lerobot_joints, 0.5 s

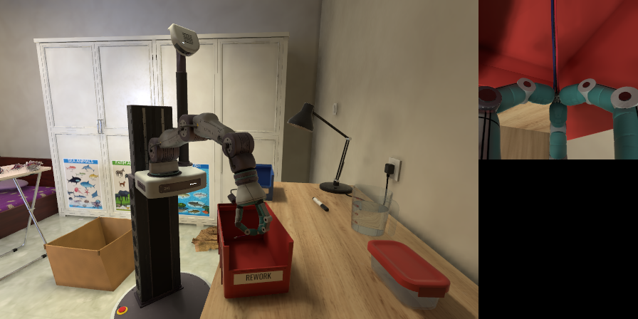R joints -1 63 43 51 -57, 655 12 100, 40 1 -92, 48 85 21, 6, tips 0 -11 110, 8 4 110, -8 5 110. Torso joints 583. Camera 1037 -355 383, -77 61 -18, 62 79 1
{"j1.pos": -1.1, "j2.pos": 62.9, "j3.pos": 43.2, "j4.pos": 50.6, "j5.pos": -57.1, "grip.pos": 5, "thumb_x.pos": 0.0, "thumb_y.pos": -11.0, "thumb_z.pos": 110.4, "index_x.pos": 7.6, "index_y.pos": 4.4, "index_z.pos": 110.4, "middle_x.pos": -8.2, "middle_y.pos": 4.7, "middle_z.pos": 110.3, "t1.pos": 582.6}

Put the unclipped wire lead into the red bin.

{"j1.pos": -1.2, "j2.pos": 73.8, "j3.pos": 39.0, "j4.pos": 46.4, "j5.pos": -57.0, "grip.pos": 0, "thumb_x.pos": 0.0, "thumb_y.pos": -6.8, "thumb_z.pos": 107.4, "index_x.pos": 1.6, "index_y.pos": -0.6, "index_z.pos": 105.4, "middle_x.pos": -2.9, "middle_y.pos": 0.9, "middle_z.pos": 106.4, "t1.pos": 582.7}
